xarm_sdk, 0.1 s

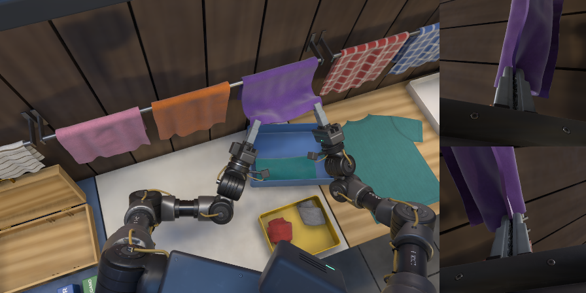R 679 -97 400, 63 57 52, -45 -28 85, 3. L 573 78 402, 90 -16 41, 44 28 -85, 3. Camera 79 79 1284, 41 9 -91, 23 -97 0
right.set_servo_cartesian([678.8, -96.9, 400.4, 58.5, 4.6, 129.5])
right.set_gripper_position(24)
left.set_servo_cartesian([573.4, 77.8, 401.8, -64.3, 18.9, -91.5])
left.set_gripper_position(23)

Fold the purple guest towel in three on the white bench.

right.set_servo_cartesian([661.2, -108.6, 401.3, 59.2, 4.9, 130.0])
right.set_gripper_position(0)
left.set_servo_cartesian([557.5, 68.1, 402.9, -65.6, 19.5, -94.0])
left.set_gripper_position(5)
